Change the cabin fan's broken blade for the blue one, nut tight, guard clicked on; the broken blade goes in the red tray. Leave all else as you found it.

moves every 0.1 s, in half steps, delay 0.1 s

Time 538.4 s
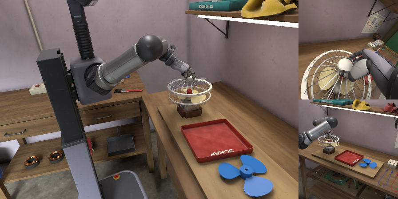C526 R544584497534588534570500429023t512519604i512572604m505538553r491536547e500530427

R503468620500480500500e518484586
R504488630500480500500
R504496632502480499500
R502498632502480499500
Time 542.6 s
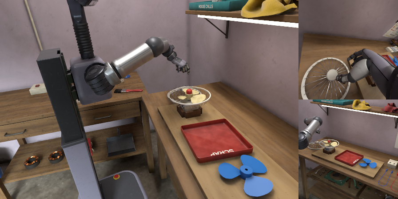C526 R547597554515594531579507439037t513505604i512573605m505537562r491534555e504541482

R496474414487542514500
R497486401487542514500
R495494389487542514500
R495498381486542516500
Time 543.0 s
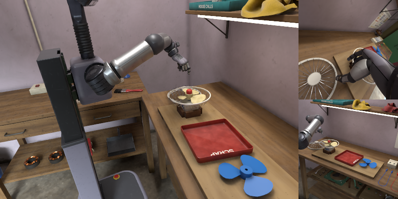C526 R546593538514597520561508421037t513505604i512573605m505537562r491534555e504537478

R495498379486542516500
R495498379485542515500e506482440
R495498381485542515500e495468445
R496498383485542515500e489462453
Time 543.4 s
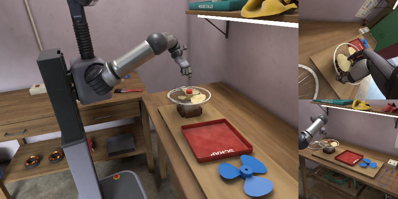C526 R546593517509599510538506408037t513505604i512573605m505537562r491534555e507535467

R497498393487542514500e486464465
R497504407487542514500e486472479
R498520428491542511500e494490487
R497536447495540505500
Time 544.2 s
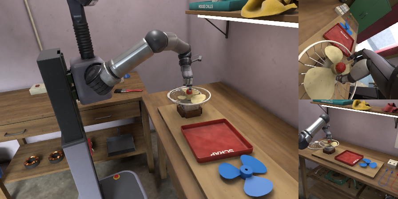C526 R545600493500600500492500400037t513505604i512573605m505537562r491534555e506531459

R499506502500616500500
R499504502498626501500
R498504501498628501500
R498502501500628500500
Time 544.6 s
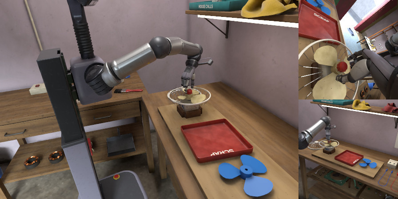C526 R545601493500600500431500427037t513505604i512573605m505537562r491534555e509538462

R498502499500628500500
R498502501500628500500e510520433
R498502501501628502500e508526404
R498502501501628502500e502532381
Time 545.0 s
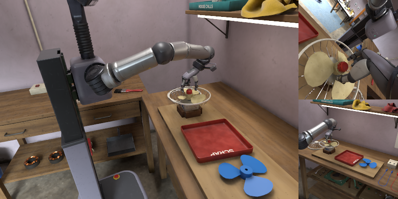C526 R545602493500600500400500496037t513505604i512573605m505537562r491534555e511543456

R498502499501630502500e489530368
R498500499500630500500
R496500501500630500500
R497500503501628502500
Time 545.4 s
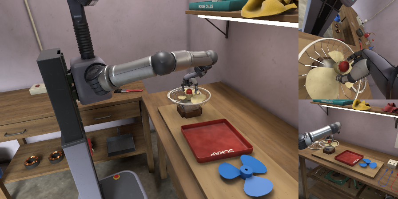C526 R545603493500600500425500567037t513505604i512573605m505537562r491534555e510547435

R497502503501628502500e449488402
R496502501502622501500
R497500503504586501500
R497496505504546501500
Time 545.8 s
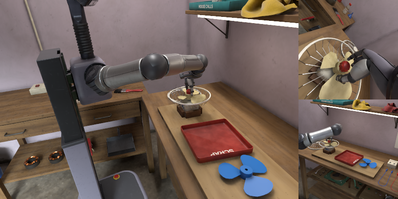C526 R545604493500600500490500599037t513505604i512573605m505537562r491534555e502544418

R499498504
hold
hold
hold
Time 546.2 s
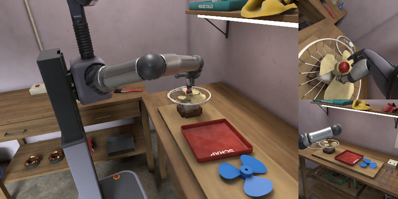C526 R545604493500600501502499600037t513505604i512573605m505537562r491534555e500543415

hold
Rt500504500i500495500
Rt500505500
Ri500495500
Rt500504500i500495500
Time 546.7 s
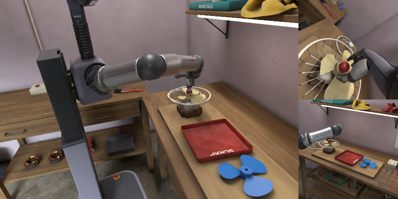C526 R545604493500600501502499600032t513508604i512569605m505537562r491534555e500543415

Rt500504500i500495500
Rt500504500i500495500
Rt500504500i500495500
Rt500504500i500495500
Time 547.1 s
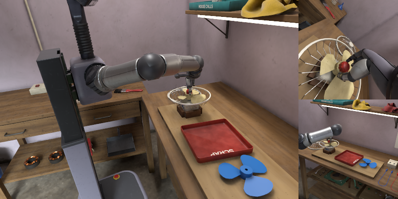C526 R545604493500600501502499600025t513512604i512564605m505537562r491534555e500543415

Rt500504500i500495500
Rt500504500i500495500
Rt500504500i500495500
Rt499504500i500495500
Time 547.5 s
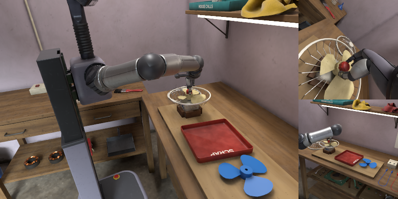C526 R545604493500600501502499600018t513517604i513559605m505537562r491534555e500543415

Rt499504500i500499500
Rt500501500i500498500
Rt501512497i502487496m500500499r500500499
Rt502523493i504476491m500500497r500500497
R498498501500492500500t503530489i505469486
R498498501498456499500m500500497
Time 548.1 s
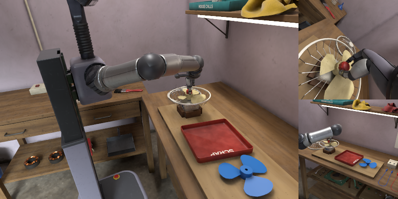C526 R545604493500600501502499600013t513520604i513556605m505537561r491534553e500543415

R498498501498412499500t503529489i505470486m500500497r500500498
R496498501500382500500r500500498
R496498501502368499500m500500497r500500498
R498498499502364501500
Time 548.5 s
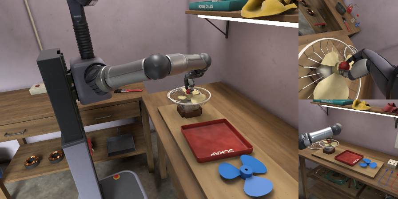C526 R545604493500600500454500589013t514521604i512556605m505537557r491534551e505546422

R498498499500364500500m500500497r500501498
R498498499500364500500
R498498499500364500500
R498498501500364500500m500501498r500501498
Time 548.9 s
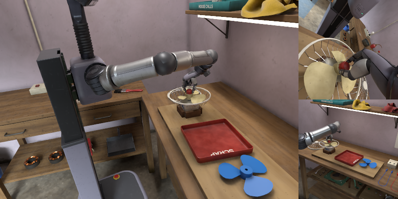C526 R545604493500600500404500527013t514521604i512556605m505537554r491535549e512549441

R498498501498364501500
R498498501498366501500e491468569
R498498501500366500500e480438560
R498498501500366500500e471422544
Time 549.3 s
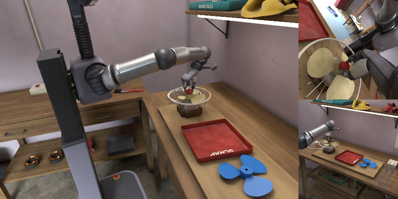C526 R545604493500600500414500449013t514521604i512556605m505538553r491536547e513549456

R498498501500364500500
R498498501500364500500
R500498500500364500500
R500498500500366500500
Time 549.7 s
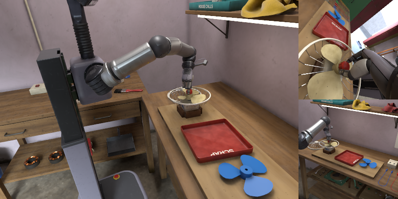C526 R545604493500600500477500403013t514521604i512556605m505538553r491536547e509537460

R500498500500366500500
R498498501500366500500
R499498502499364498500
R499498502499364498500
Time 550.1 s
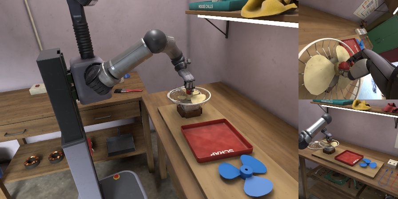C526 R545604493500600500554500416013t514521604i512556605m505538553r491536547e505529451

R499498502500364500500
R499498502500366500500
R499498502500366500500
R497498503499366498500t501529488
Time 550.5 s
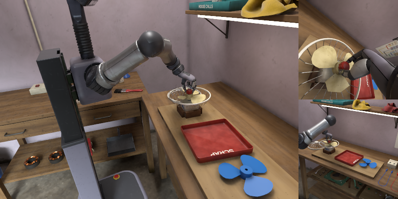C526 R545604493500600500598500482013t514521604i512556605m505538553r491536547e501528433

R497498503499372498500
R499498502501410498500
R499498502501452498500
hold
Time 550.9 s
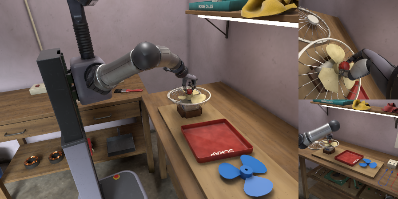C526 R545604493500600501589499546013t514521604i512556605m505538553r491536547e496534417

hold
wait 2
Rt500515496i503484495
R498498501500502500500t499500500i500499500
R498498501500504500500t500499500i500501500
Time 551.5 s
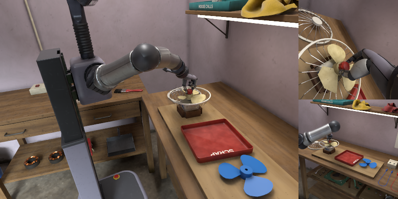C526 R545604493501600501587499550014t514520604i513556605m505538553r491536547e496535415

R496500499500512500500t500498500i500503500
R496500499498548501500t500497500i500503500
R498500501499590502500t500493500i500507500m500499502r500499502
R499498502500620500500i500509500m500499506r500499504
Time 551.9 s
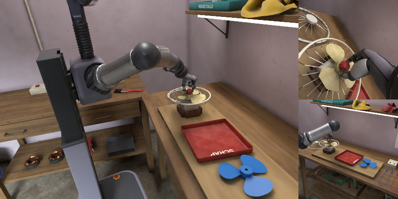C526 R545604492500600500594500535019t513517604i512560606m505538553r491536547e496534417

R499498504499632498500t499495500m500499507r500498505
R499498502499634498500i500503500m500499506r500499505
R499498502499634498500i500499500m500500504r500499504e528492613
R499498502499634498500m500500503r500500503
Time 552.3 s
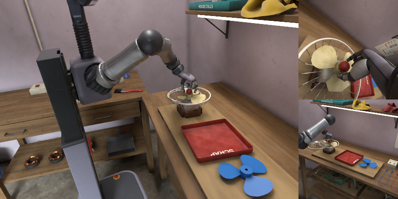C526 R545604493500600500591500459028t513512604i512568606m505536560r491534553e501527435

R497498503500634500500
R497498503498634501500t500501500r500500501
R496498501498634501500
R496498501498634501500
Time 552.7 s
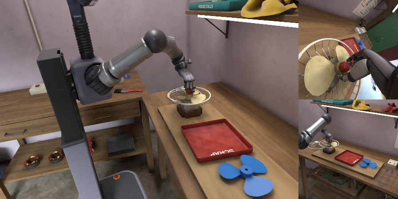C526 R545604493500600500534500406027t513512604i512566606m505536562r491534555e505529452

R496498501500634500500
R496498501500632500500e512536542
R499498502500632500500
R499498502500632500500
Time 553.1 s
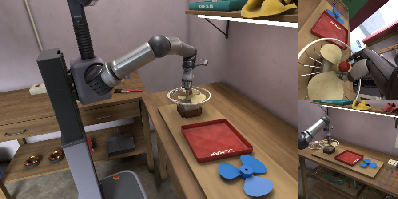C526 R545604493500600500456499410027t513512604i512566606m505536562r491534555e508536461

R499498502500634500500
R498498499500634500500
R498498499500634500500e514520438
R498498499499634502500e509524408
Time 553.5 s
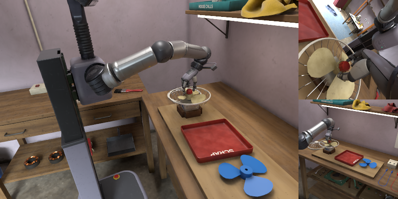C526 R545604493500600500405500469027t513512604i512566606m505536562r491534555e510542460

R498498501499634502500e504532382
R498496499501634502500e495534366
R498494501500634500500
R498494501500636500500
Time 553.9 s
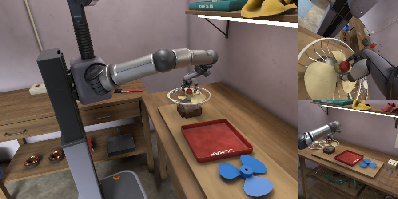C526 R545604493500600500412500547027t513512604i512566606m505536562r491534555e512547442

R497494503500636500500
R496498501501634502500
R496498501502626501500
R497498503504590501500
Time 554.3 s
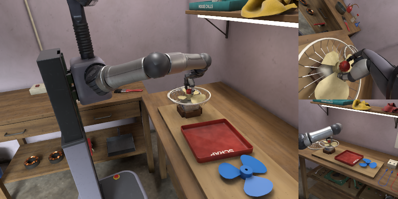C526 R545604492500600499473501596027t513512604i512566606m505536562r491534555e504545422

R497496505
hold
hold
hold
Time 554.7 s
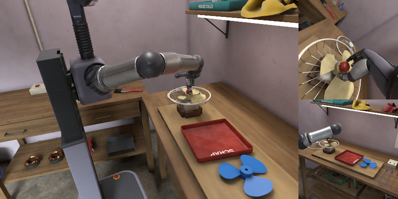C526 R545603493500600501502499600027t513512604i512566606m505536562r491534555e499542416

hold
Rt500505500i500495500
hold
Rt500505500i500494500
Rt500504500i500494500
